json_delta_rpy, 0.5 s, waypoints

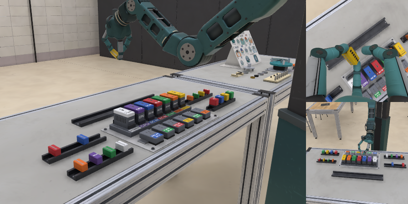R 634 329 1074, 55 -7 -83, -46 -86 -23, 37, tips 0 -30 152, 17 10 149, -26 15 152. Base. Camera -532 512 1245, 91 -26 -31, -27 -96 2

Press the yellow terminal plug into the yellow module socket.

{"arm": {"position": {"x": -128.7, "y": 71.2, "z": -130.7}, "rotation": {"roll": 6.6, "pitch": 22.0, "yaw": 6.6}, "grip": 0.15, "thumb": {"thumb_x": 0.0, "thumb_y": 7.2, "thumb_z": -2.4}, "index": {"index_x": -0.2, "index_y": 0.5, "index_z": 0.0}, "middle": {"middle_x": 9.9, "middle_y": -5.9, "middle_z": -3.3}}}
